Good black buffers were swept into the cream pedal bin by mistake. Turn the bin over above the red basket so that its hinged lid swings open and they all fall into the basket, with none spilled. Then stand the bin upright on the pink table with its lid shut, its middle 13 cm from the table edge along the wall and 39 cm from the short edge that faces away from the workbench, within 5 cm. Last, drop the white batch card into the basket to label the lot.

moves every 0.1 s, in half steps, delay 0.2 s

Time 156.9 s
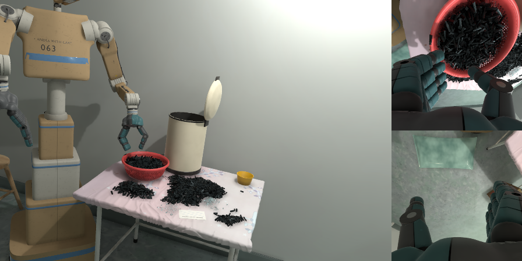C516 R330610527499600501588500547156t500404681i543593684m514593684r486593684l457593684e285552595 L428655678517596476599484504053t500541680i543462684m514462684r486462684l457462684e379583766

hold
hold
hold
hold
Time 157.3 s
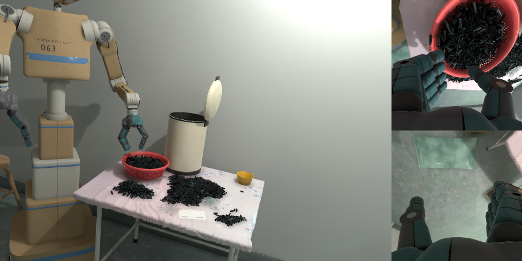C516 R330610527499600501588500547156t500404681i543593684m514593684r486593684l457593684e285552595 L428655678517596476599484504053t500541680i543462684m514462684r486462684l457462684e379583766

hold
hold
hold
hold
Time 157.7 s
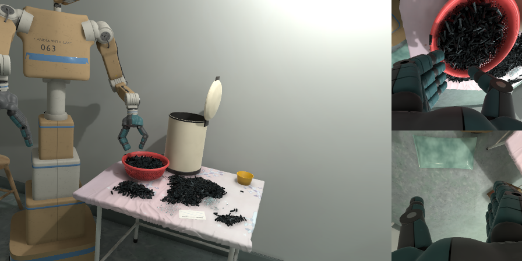C516 R330610527499600501588500547156t500404681i543593684m514593684r486593684l457593684e285552595 L428655678517596476599484504053t500541680i543462684m514462684r486462684l457462684e379583766

hold
hold
hold
hold
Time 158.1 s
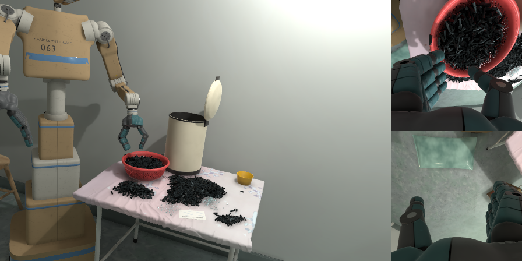C516 R330610527499600501588500547156t500404681i543593684m514593684r486593684l457593684e285552595 L428655678517596476599484504053t500541680i543462684m514462684r486462684l457462684e379583766

hold
hold
hold
hold
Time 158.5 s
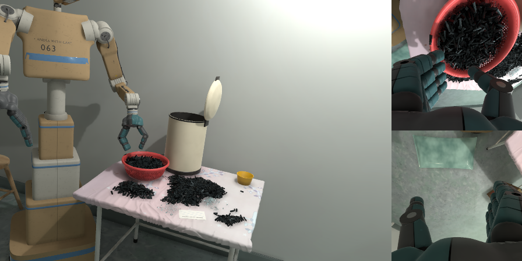C516 R330610527499600501588500547156t500404681i543593684m514593684r486593684l457593684e285552595 L428655678517596476599484504053t500541680i543462684m514462684r486462684l457462684e379583766

L480498510
L460502519
L452510522
L452516517
